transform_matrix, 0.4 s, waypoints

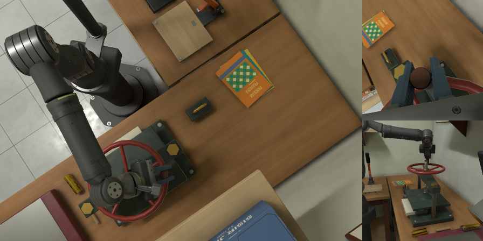R 349 432 344, -28 65 -71, 92 40 0, 24. Camera 253 457 1328, -7 -2 -100, -18 98 0
matrix: -0.283 0.917 -0.281 0.349 0.651 0.399 0.646 0.432 0.704 0.000 -0.710 0.344; gripper: 0.024

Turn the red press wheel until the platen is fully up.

matrix: -0.277 0.920 -0.276 0.277 0.651 0.391 0.651 0.355 0.707 0.000 -0.707 0.344; gripper: 0.000
